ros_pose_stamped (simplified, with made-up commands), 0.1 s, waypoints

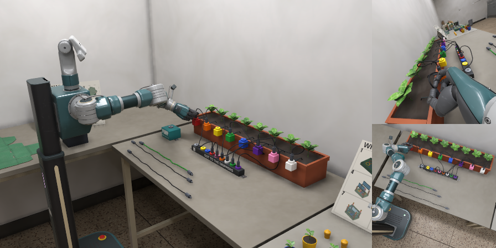R 718 -68 137, 86 -16 -49, -18 -98 1, 0, tips 22 40 104, 21 57 104, 7 43 65, -10 41 58, -21 41 52. Base. Camera -434 -1708 836, 51 78 -35, 83 -56 -4
pose: {position: {x: 0.7181, y: -0.0683, z: 0.1367}, orientation: {x: 0.860, y: -0.075, z: 0.502, w: 0.050}}
gripper: {position: 0.0000}
thumb: {thumb_x: 0.0217, thumb_y: 0.0396, thumb_z: 0.1039}
index: {index_x: 0.0214, index_y: 0.0568, index_z: 0.1041}
middle: {middle_x: 0.0067, middle_y: 0.0435, middle_z: 0.0650}
ring: {ring_x: -0.0096, ring_y: 0.0408, ring_z: 0.0576}
little: {little_x: -0.0214, little_y: 0.0406, little_z: 0.0519}
base: {forward: 0.0000, left: 0.0000, turn_left: 0.000}

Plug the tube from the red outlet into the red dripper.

pose: {position: {x: 0.7166, y: -0.0659, z: 0.1115}, orientation: {x: 0.867, y: -0.069, z: 0.492, w: 0.048}}
thumb: {thumb_x: 0.0188, thumb_y: 0.0490, thumb_z: 0.0990}
index: {index_x: 0.0206, index_y: 0.0481, index_z: 0.1023}
middle: {middle_x: 0.0067, middle_y: 0.0447, middle_z: 0.0626}
ring: {ring_x: -0.0096, ring_y: 0.0413, ring_z: 0.0561}
little: {little_x: -0.0214, little_y: 0.0417, little_z: 0.0508}
base: {forward: -0.0003, left: 0.0002, turn_left: 0.000}
